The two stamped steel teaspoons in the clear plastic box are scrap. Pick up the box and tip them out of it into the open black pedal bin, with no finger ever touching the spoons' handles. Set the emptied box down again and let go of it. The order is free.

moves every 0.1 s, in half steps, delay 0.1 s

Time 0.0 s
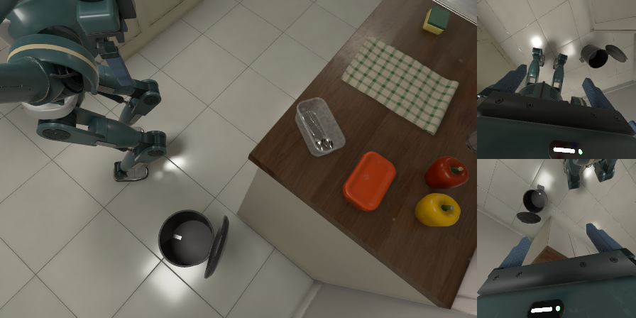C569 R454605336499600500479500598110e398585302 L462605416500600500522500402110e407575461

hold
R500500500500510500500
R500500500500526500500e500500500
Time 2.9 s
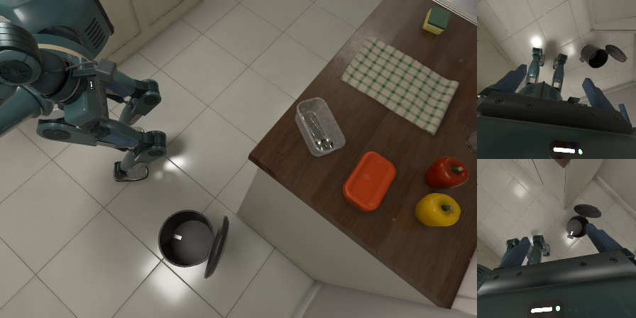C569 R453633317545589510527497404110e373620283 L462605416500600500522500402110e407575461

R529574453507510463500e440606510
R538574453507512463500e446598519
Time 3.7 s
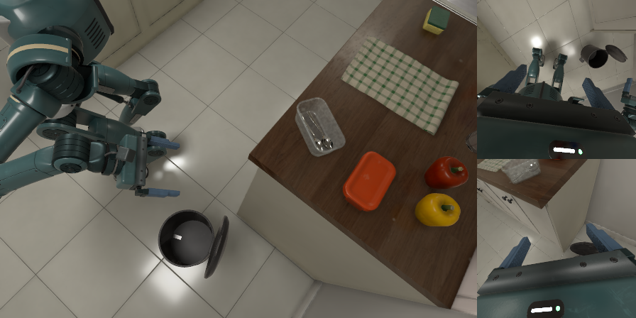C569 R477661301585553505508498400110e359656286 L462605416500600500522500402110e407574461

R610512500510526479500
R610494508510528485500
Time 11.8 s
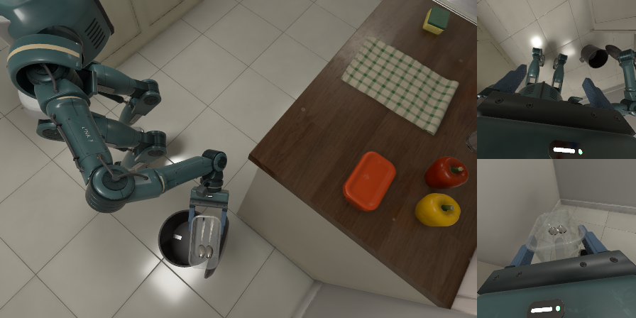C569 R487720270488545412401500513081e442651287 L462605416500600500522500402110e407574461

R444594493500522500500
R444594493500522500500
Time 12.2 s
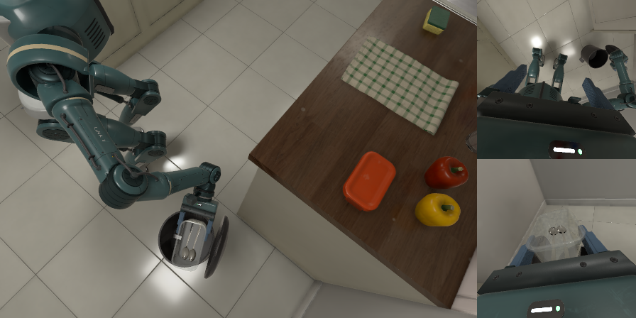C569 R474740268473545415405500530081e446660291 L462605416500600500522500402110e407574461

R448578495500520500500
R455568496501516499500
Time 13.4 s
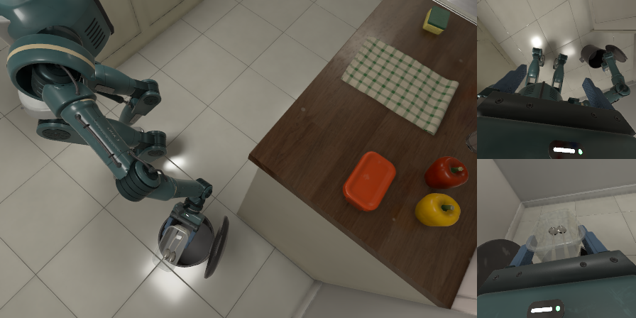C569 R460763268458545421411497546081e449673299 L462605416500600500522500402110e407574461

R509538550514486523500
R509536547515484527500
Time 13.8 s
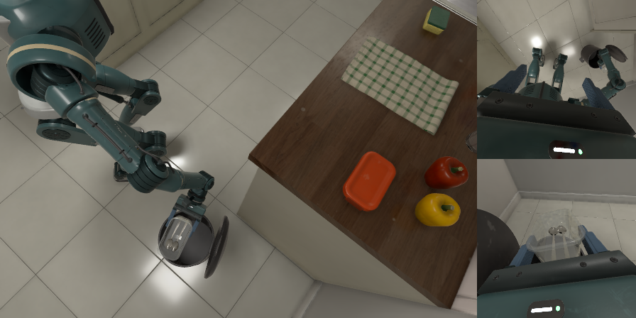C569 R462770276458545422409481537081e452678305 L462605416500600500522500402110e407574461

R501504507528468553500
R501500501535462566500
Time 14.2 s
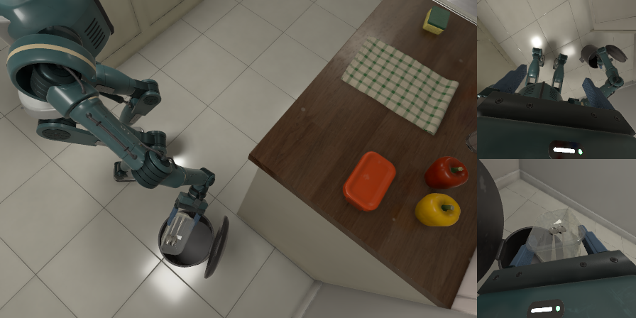C569 R462772279458545422419442510081e453680308 L462605416500600500522500402110e407574461

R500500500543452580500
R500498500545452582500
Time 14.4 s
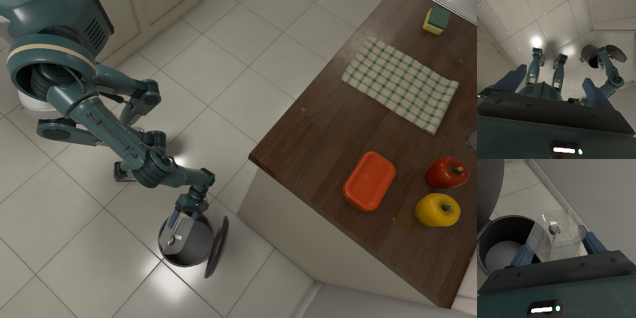C569 R462772279458545421439422488081e454679308 L462605416500600500522500402110e407574461

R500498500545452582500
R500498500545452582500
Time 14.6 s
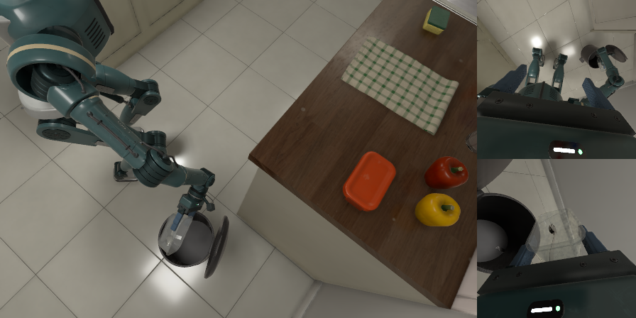C569 R462771279458546422477411461081e454679308 L462605416500600500522500402110e407574461

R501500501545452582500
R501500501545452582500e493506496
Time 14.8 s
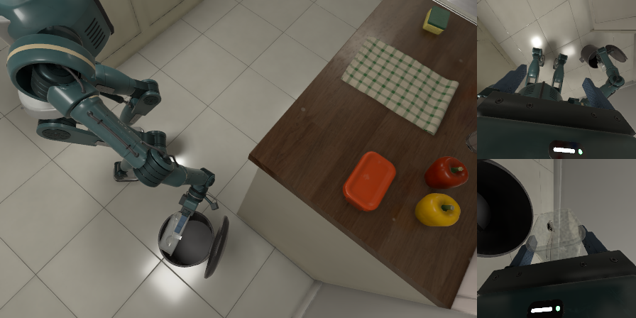C569 R462771279458546422511417446081e455678308 L462605416500600500522500402110e407574461

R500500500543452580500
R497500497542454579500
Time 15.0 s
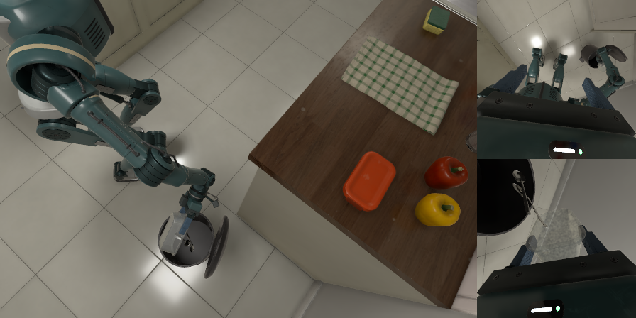C569 R462771279458546422536429439081e454679308 L462605416500600500522500402110e407574461

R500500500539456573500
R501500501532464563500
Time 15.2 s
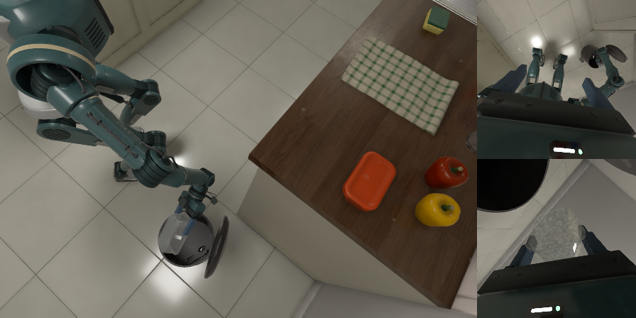C569 R462772279458545422569460440081e454679308 L462605416500600500522500402110e407574461

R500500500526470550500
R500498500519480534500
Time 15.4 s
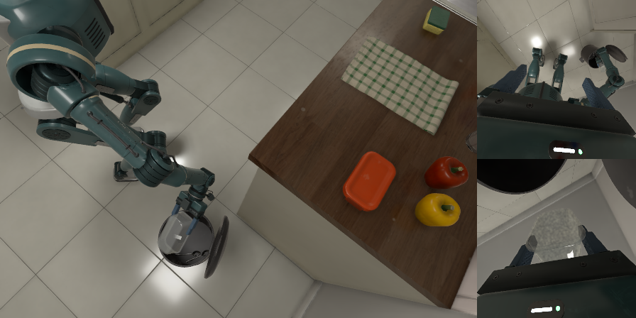C569 R462772279458545421583483446081e455679309 L462605416500600500522500402110e407574461

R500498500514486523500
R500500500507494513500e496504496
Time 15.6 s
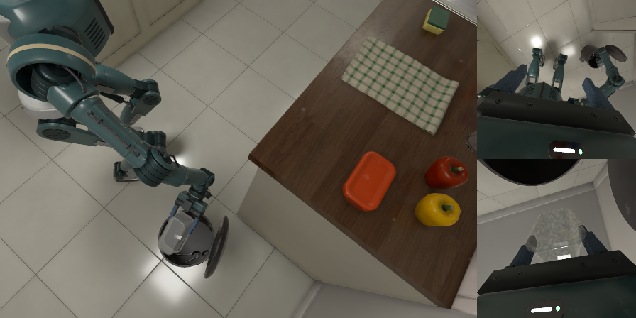C569 R462771279458546421587496451081e455678308 L462605416500600500522500402110e407574461

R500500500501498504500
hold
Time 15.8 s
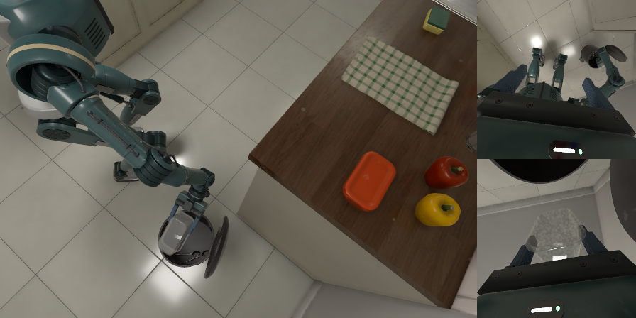C569 R462772279458546422588500453081e454679308 L462605416500600500522500402110e407575461

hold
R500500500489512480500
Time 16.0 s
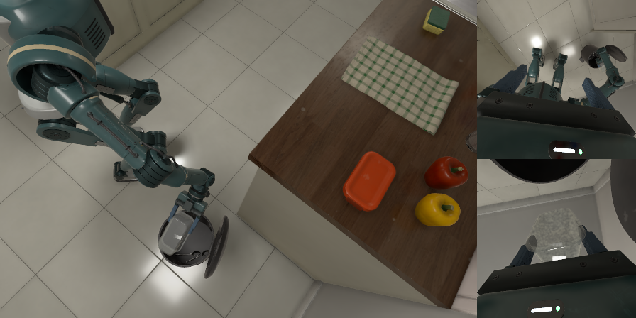C569 R462771279458545421588500453081e454679308 L462605416500600500522500402110e407575461

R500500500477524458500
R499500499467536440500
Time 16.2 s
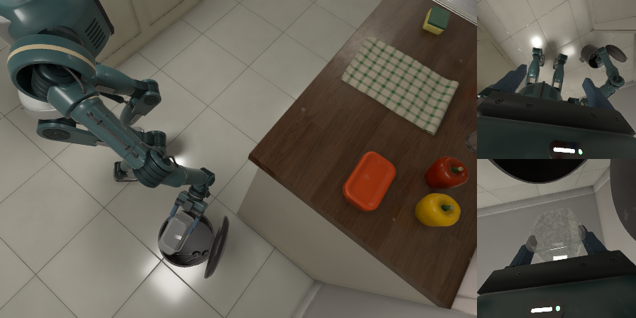C569 R462772279458545421587494450081e454679308 L462605416500600500522500402110e407575461

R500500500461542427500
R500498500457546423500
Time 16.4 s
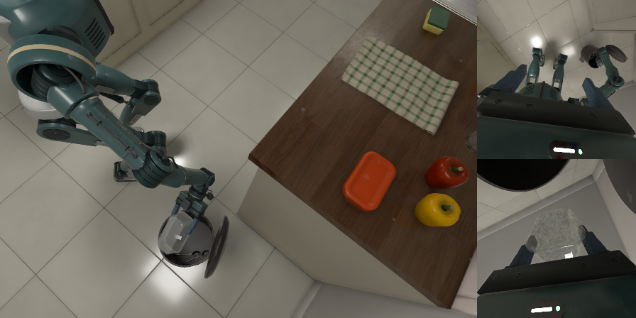C569 R462772279458546422571463440081e453680307 L462605416500600500522500402110e407575461

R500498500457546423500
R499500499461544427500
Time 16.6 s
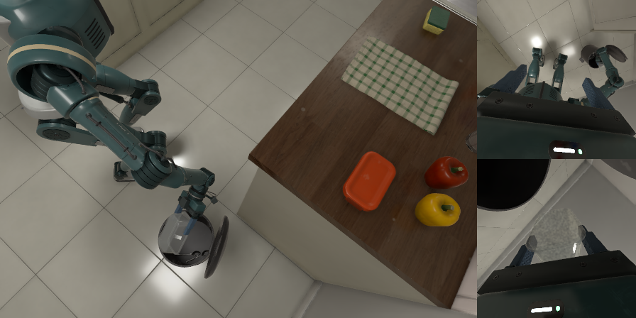C569 R462771279458546421553442438081e453680307 L462605416500600500522500402110e407575461

R504494499465536434500
R521462493473520448500
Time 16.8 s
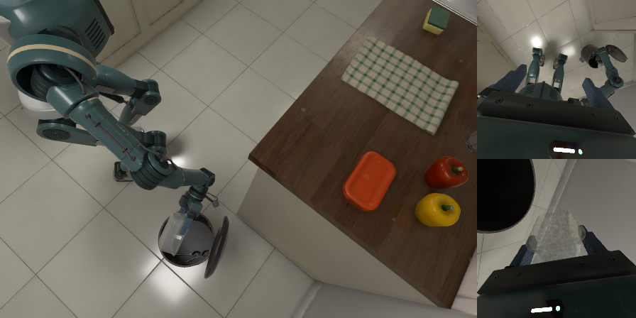C569 R462771279458546422518420443081e452680306 L462605416500600500522500402110e407575461

R541424488480504461500
R551404484484496466500
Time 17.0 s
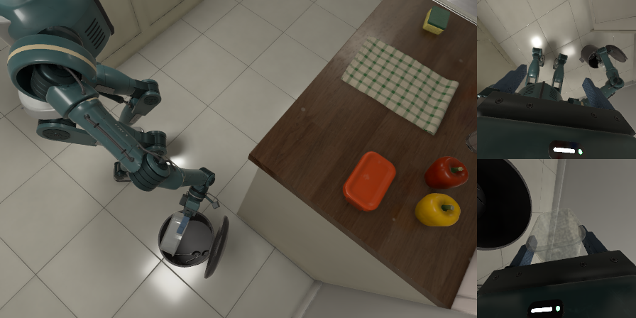C569 R464769279460546420504414449081e452678304 L462605416500600500522500402110e407575461

R553400486487494466500
R553400486487494466500
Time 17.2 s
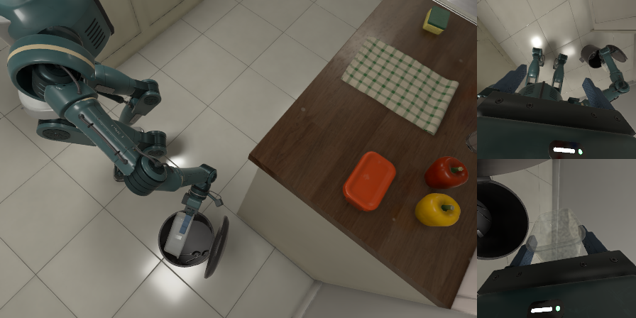C569 R471756277470546416490411455081e450667297 L462605416500600500522500402110e407575461

R551398487488496464500
R551398487491496464500
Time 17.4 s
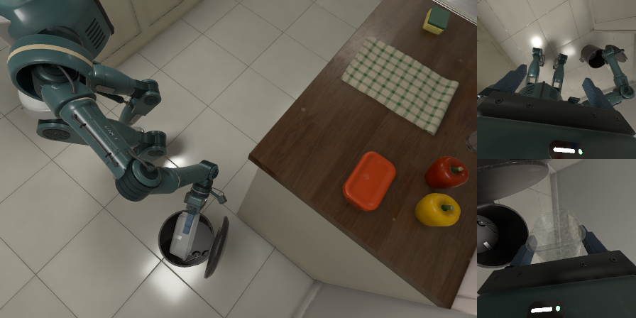C569 R476745275477546414479411458081e448661293 L462605416500600500522500402110e407575461

R551398490492494466500
R550398491494494464500e471458472
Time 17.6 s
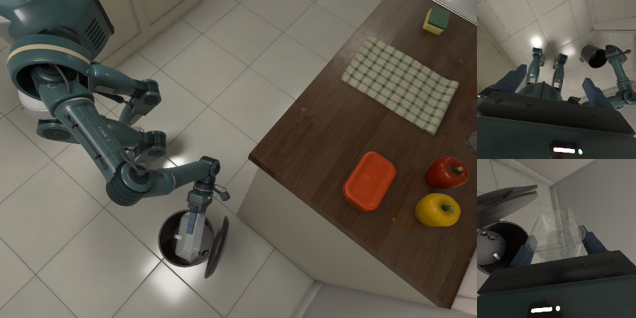C569 R482734274485546413468414460081e444657289 L462605416500600500522500402110e407575461

R551398493495496463500e471460475
R551398496497496462500e469464477
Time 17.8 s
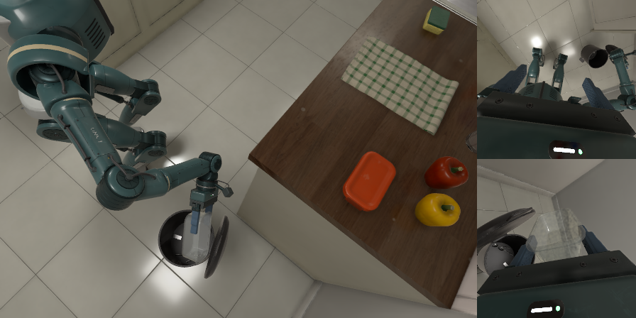C569 R486726274491546412460417461081e443654287 L462605416500600500522500402110e407574461

R551400498498494463500
R550398500498494463500
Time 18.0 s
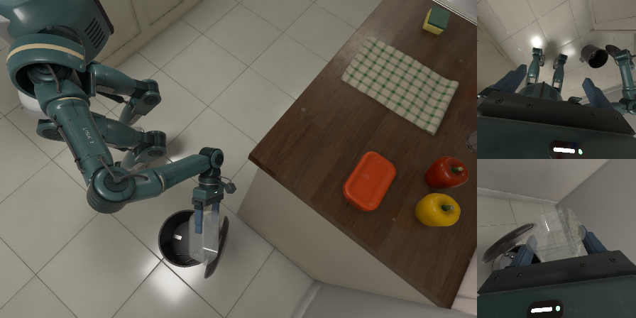C569 R493712273501546411447425460081e438649284 L462605416500600500522500402110e407574461

R549398503498496463500
R551398507499496462500
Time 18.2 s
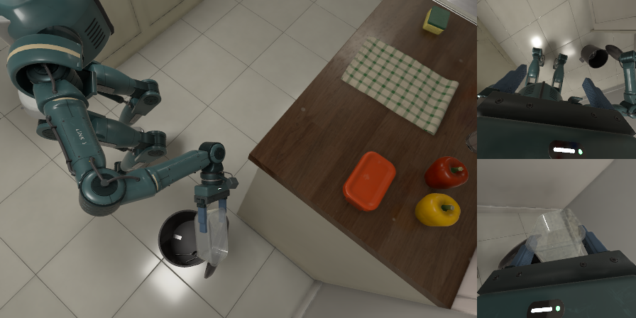C569 R498702273509545411438433459081e435647282 L462605416500600500522500402110e407574461

R552400511501494463500
R552400517501494463500
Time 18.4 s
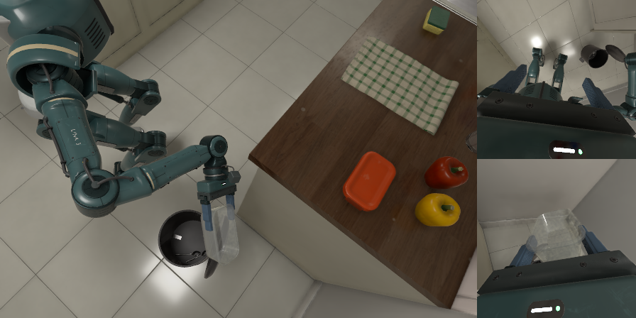C569 R503693274515544411432440459081e435646282 L462605416500600500522500402110e407574461

R553402521502496462500
R555406528502496462500
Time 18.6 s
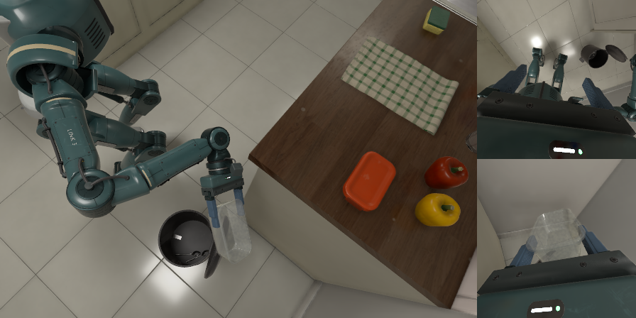C569 R508683275523542412425450457081e434645282 L462605416500600500522500402110e407574461

R556408535504496463500
R558414544504496463500e533478521
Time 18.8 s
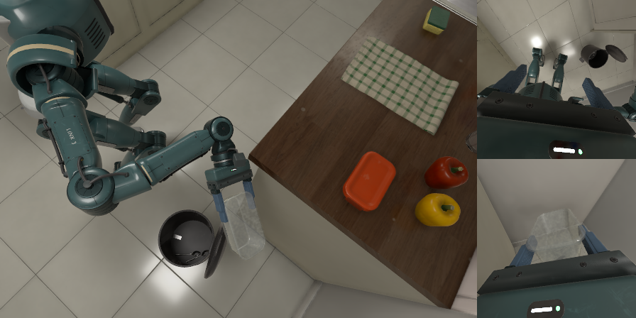C569 R514673278530540413419461455081e436644283 L462605416500600500522500402110e407574461

R560418551505496465500e538472525
R564426561505494468500
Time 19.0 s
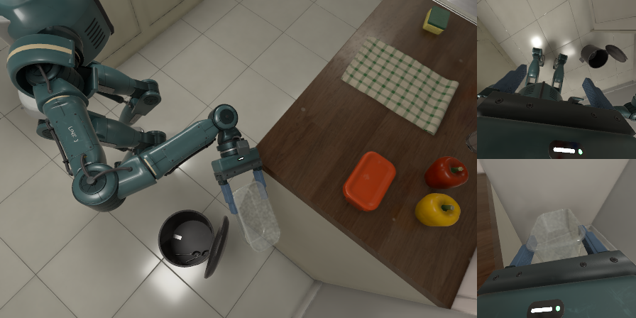C569 R520663283536537414416473453081e440642285 L462605416500600500522500402110e407574461

R563438569505496473500
R565452579503496477500e561464555
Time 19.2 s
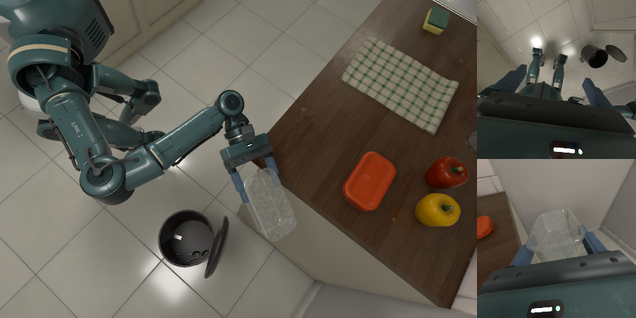C569 R527655289542534416414485451081e445639288 L462605416500600500522500402110e407575461

R566464586502498482500e561450567
R564478591500498486500e559446576
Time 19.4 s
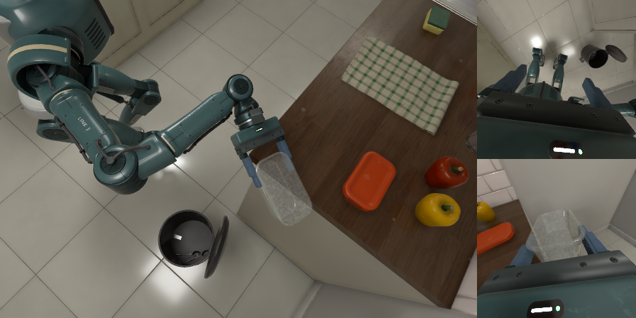C569 R535649299546531417414494450081e455633298 L462605416500600500522500402110e407575461

R561492593502498490500e559452588
R559504593500500494500e557462598
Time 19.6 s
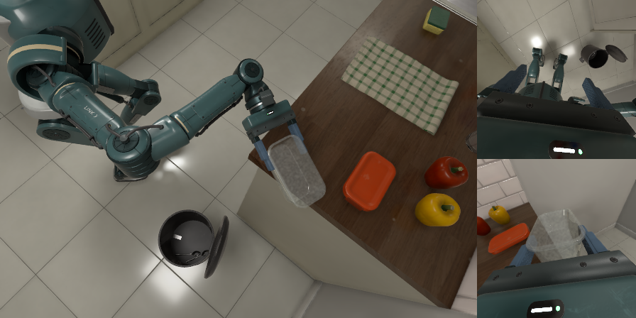C569 R541647307547529417414498450081e458630303 L462605416500600500522500402110e407575461

R557514592499502499500e554482603
R554524589499502499500e551506603
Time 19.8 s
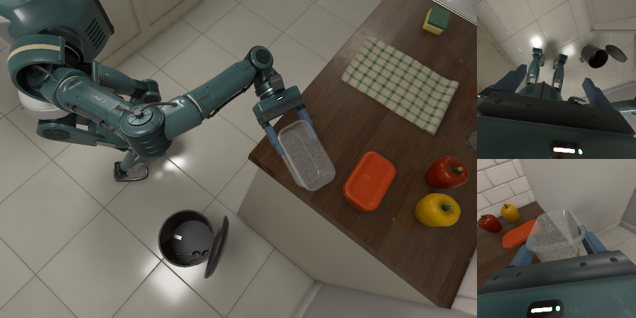C569 R547647317548528417413500450081e464625313 L462605416500600500522500402110e407575461

R550530585500502500500e546520603
R546534577500504500500
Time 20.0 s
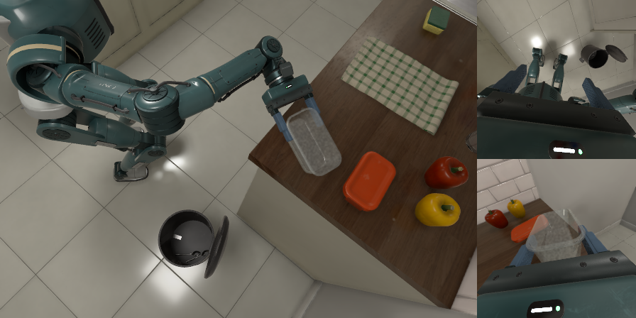C569 R553650326547528416413500451081e469626324 L462605416500600500522500402110e407575461

R541536572500504500500
R531538556
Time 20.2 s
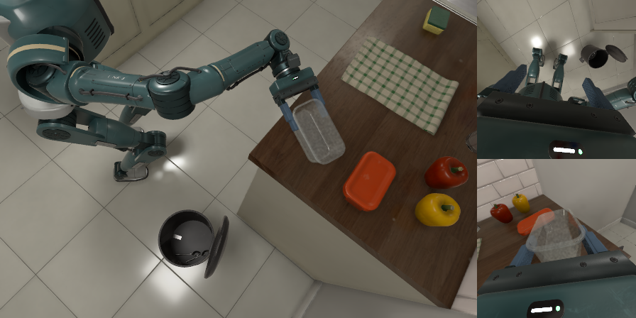C569 R559654337545528415412500453081e475631341 L462605416500600500522500402110e407574461

R523538539500502500500
R515536522
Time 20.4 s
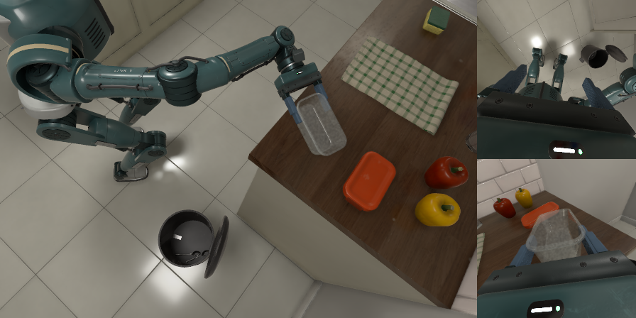C569 R561658341545528415411500454081e476632345 L462605416500600500522500402110e407574461

R508534514500502500500
R504536504
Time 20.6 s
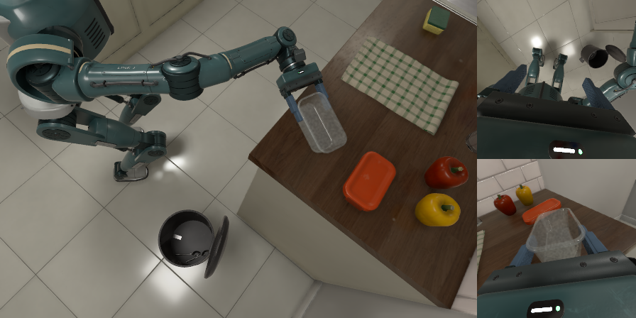C569 R563661344544527414411500455081e477636350 L462605416500600500522500402110e407574461

R503536500
R503530497
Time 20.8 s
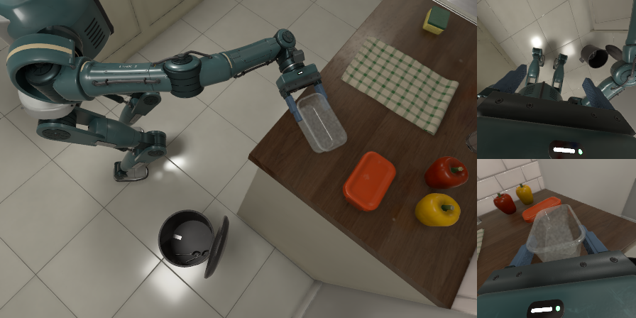C569 R563663345543525413411500455082e477638352 L462605416500600500522500402110e407574461

R501514499
R500508500
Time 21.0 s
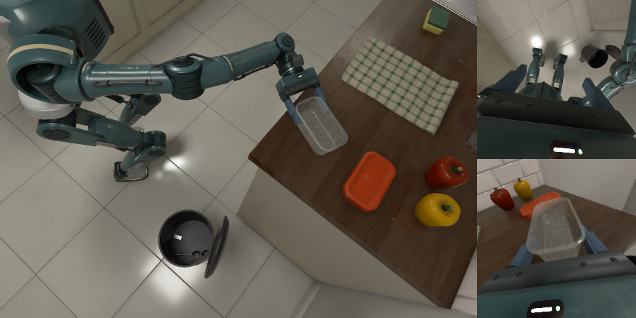C569 R564667345543527414411500455081e477639352 L462605416500600500522500402110e407574461

hold
hold
R499512499501500499529
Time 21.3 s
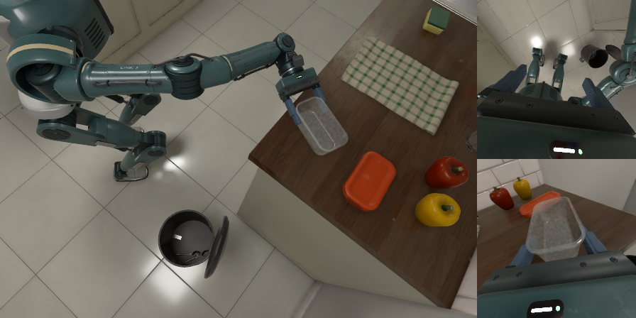C569 R564667345543527414411500455081e477639352 L462605416500600500522500402110e407574461

R500514497
R500508497
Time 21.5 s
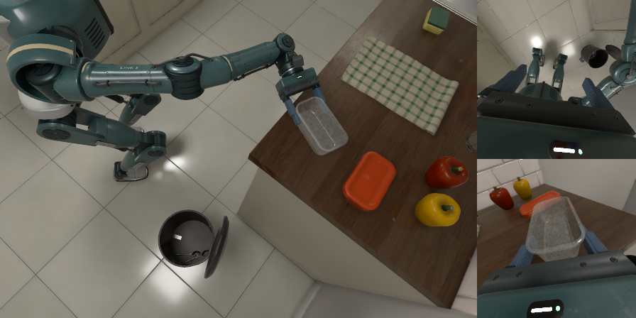C569 R563668345543528414411500455090e477640352 L462605416500600500522500402110e407575461

R500498500
R497488503
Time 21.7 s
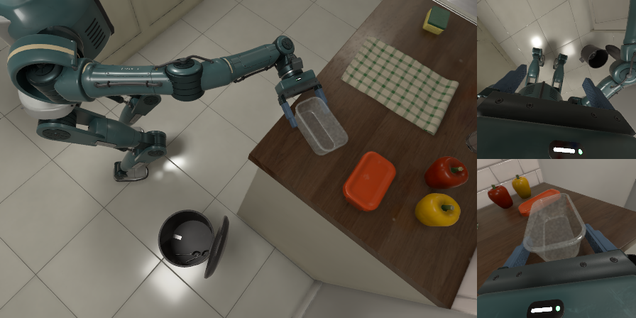C569 R564669345544528414411500455104e477640352 L462605416500600500522500402110e407575461

R496476510
R490456518
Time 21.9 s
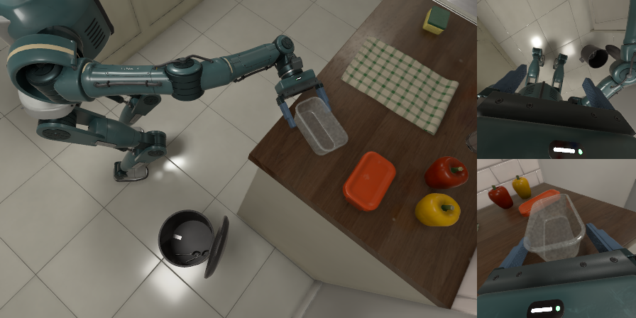C569 R563668345544528414411500455110e477640352 L462605416500600500522500402110e407575461

R487440529
R479428539
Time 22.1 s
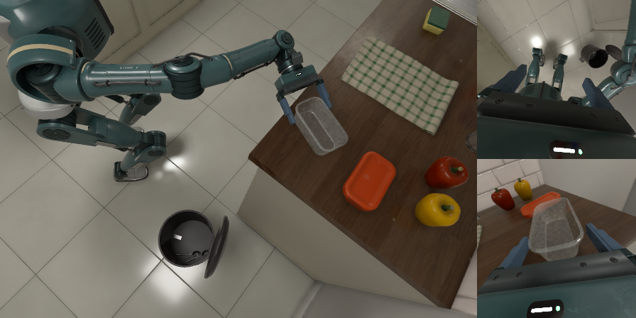C569 R562664347544528414411500455110e477637352 L462605416500600500522500402110e407574461

R476424548
R478430546e491456528
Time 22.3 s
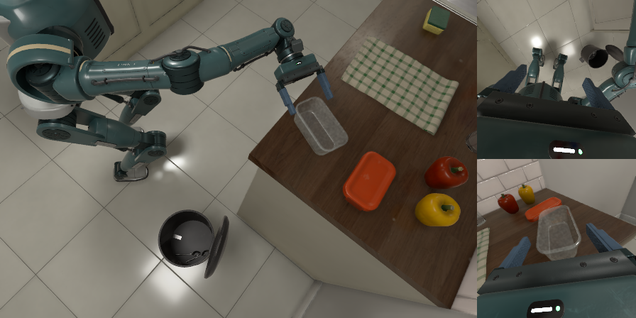C569 R560654352544527414411500455110e476631354 L462605416500600500522500402110e407574461

R479444539e492460530
R485460528
